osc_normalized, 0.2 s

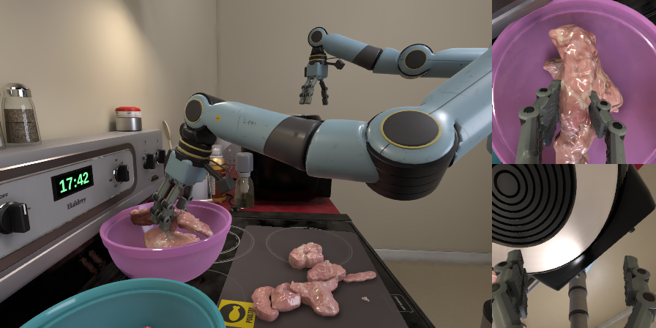R 620 5 1267, 0 0 -100, 0 -100 0, 104. L 503 657 1020, 30 24 -92, 33 -93 -14, 28. Camera 10 876 1235, 74 -64 -19, -65 -76 1

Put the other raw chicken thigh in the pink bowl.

[0.000, 0.000, 0.000, 0.000, 0.000, 0.000, -1.00, 0.003, 0.004, -0.049, 0.000, 0.000, 0.000, 0.54]
